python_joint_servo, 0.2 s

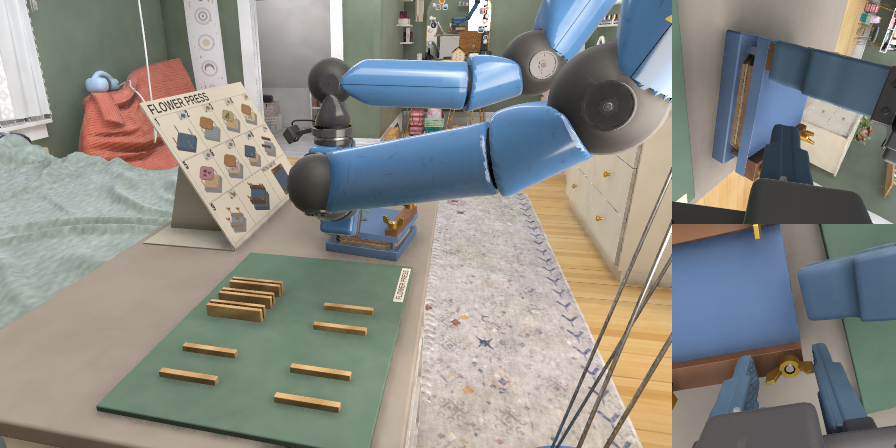R joints -12 24 69 0 -93 -160, 567 -114 73, 0 0 -100, 15 99 0, 46. L joints -12 19 57 64 -76 -9, 514 -71 87, -5 -88 -48, -3 -48 88, 0. Torso joints 752. Base. Camera 354 680 362, 24 -90 -36, -97 -25 -2
right.servo_j([-0.204, 0.413, 1.205, 0.001, -1.622, -2.786])
right.gripper.move(0.046)
left.servo_j([-0.202, 0.337, 0.993, 1.110, -1.331, -0.153])
left.gripper.move(0.000)
torso.move(0.752)
base.move(0.000, 0.000, 0.000)

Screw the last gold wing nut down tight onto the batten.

right.servo_j([-0.204, 0.411, 1.207, 0.001, -1.623, -2.836])
left.servo_j([-0.203, 0.336, 0.994, 1.109, -1.331, -0.152])
